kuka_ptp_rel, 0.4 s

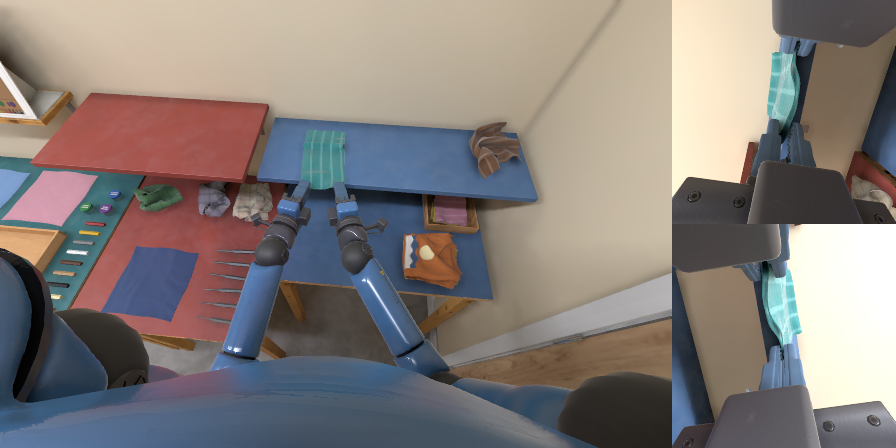R joints -35 0 99 -52 -24 -39, 584 51 1137, 96 28 -10, 10 3 99, 3. L joints -6 -12 111 14 -15 -103, 577 147 1134, 98 -17 -10, -10 1 -99, 12. Torso joints 844. Base. Camera 98 7 1755, 51 6 -86, 11 -99 0

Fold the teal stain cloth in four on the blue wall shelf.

R: GRIP(0.0)
L: PTP_REL {A1 -0.03, A2 -0.14, A3 0.34, A4 -0.27, A5 -0.20, A6 0.28}
L: GRIP(0.0)
